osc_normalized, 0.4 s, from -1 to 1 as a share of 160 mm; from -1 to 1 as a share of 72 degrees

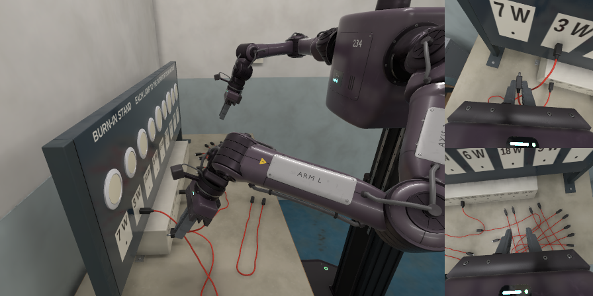R 463 -368 260, 41 0 -91, 0 -100 0, 30. L 584 228 166, 53 10 -84, 18 -98 -1, 12. Base. Camera 495 670 596, -3 -90 -43, -100 3 -1

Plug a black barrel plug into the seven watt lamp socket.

[0.000, 0.002, 0.001, 0.000, 0.000, 0.000, 0.45, 0.301, 0.241, 0.093, 0.000, -0.001, -0.127, 1.00, 0.000, 0.000, 0.000]
